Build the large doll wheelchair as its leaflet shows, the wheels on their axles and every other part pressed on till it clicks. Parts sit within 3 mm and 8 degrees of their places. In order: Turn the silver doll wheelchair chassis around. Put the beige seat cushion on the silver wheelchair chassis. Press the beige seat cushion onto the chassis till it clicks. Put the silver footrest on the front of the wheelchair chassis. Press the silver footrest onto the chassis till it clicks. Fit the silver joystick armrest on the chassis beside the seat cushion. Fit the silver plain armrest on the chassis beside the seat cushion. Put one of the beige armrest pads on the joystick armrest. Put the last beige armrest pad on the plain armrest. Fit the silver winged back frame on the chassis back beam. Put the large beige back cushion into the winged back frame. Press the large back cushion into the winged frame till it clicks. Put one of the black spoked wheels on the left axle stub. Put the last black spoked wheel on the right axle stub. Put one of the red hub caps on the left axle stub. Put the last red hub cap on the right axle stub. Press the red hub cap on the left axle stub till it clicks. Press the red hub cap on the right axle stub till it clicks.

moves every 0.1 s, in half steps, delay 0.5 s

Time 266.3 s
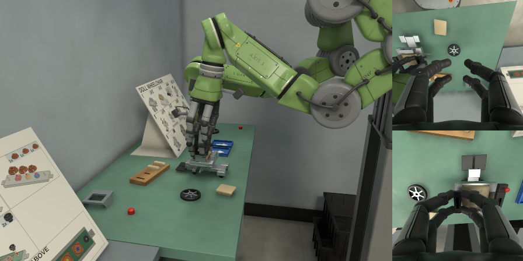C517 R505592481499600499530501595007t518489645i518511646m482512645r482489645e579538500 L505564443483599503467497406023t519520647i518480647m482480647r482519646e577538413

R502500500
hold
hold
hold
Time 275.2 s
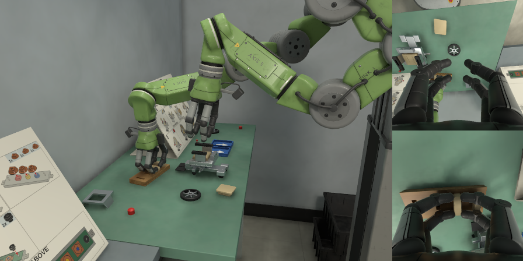C517 R466609489506599511543487589010t518487630i518512630m482513630r482487631e536525495 L505564443483599503467497406023t519520647i518480647m482480647r482519646e577538413

R598414524492492502500
R613430527492492500500
R622452531492490500500
R620480530492490500500
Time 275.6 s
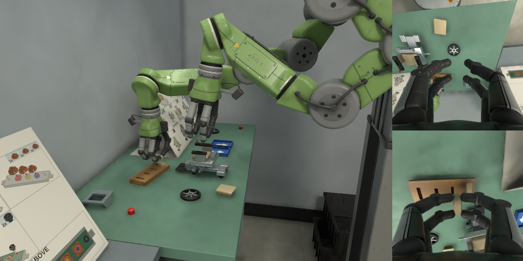C517 R472596490504599510541489591010t518487630i518512630m482513630r482487631e546529497 L505564443484599503467497406023t519520647i518480647m482480647r482519646e577538413

R604512525494492499500
R576534519495492497500
R544542512
R520536506
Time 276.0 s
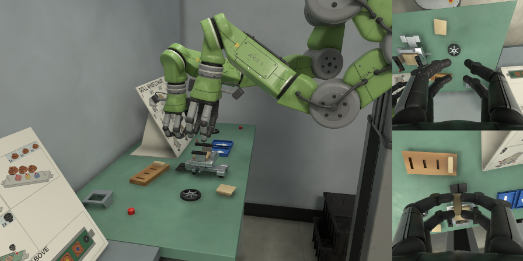C517 R494581496500600504535496593010t518487630i518512629m482513630r482487631e570532503 L505564443484599503467497406023t519520647i518480647m482480647r482519646e577538413

R508520500m500484491r500519487
hold
hold
hold
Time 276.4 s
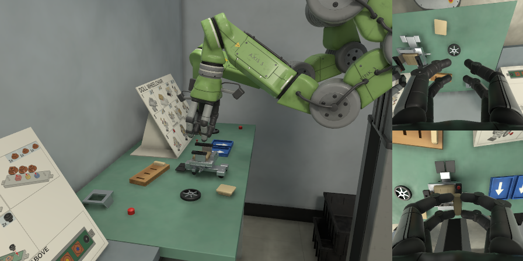C517 R510585499499600500531500595010t518487630i518512629m482513630r482487631e585536505 L505564443483599503467497406023t519520647i518480647m482480647r482519646e577538413

hold
hold
hold
R500502500502500500500
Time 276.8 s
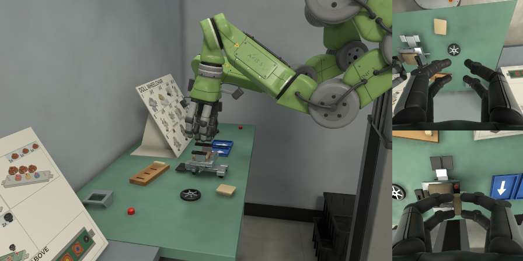C517 R511588500500600500530500595010t518487630i518512630m482513630r482487631e587538506 L505564443483599503467497406023t519520647i518480647m482480647r482519646e577538413

R500506498508502498500
R500508498512502497500
R500508498510502498500
R500508500
R502508500
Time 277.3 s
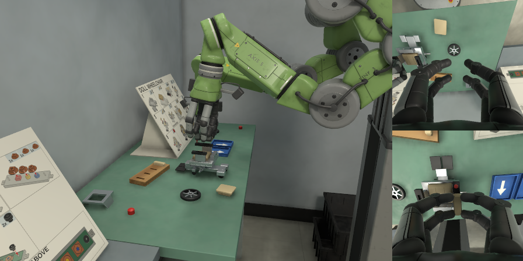C517 R511589500500600501530499595010t518487630i518512630m482513630r482487631e587538506 L505564443483599503467497406023t519520647i518480647m482480647r482519646e577538413

R502510500
R502512500t500511492i500485491m500484492r500519486
R502512500
R504514501
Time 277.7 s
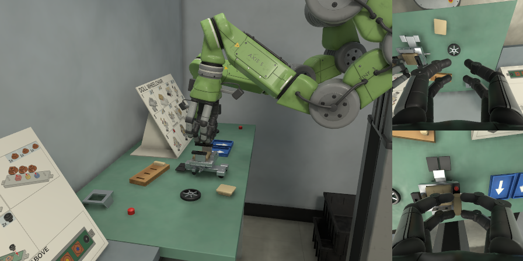C517 R511590500502600507532493595010t518487630i518512630m482513630r482487631e585538505 L505564443483599503467497406023t519520647i518480647m482480647r482519646e577538413

R504520501
R504524501
R500500500500500500500i500484492r500518488
Rt500510495i500483491m500482490r500517490
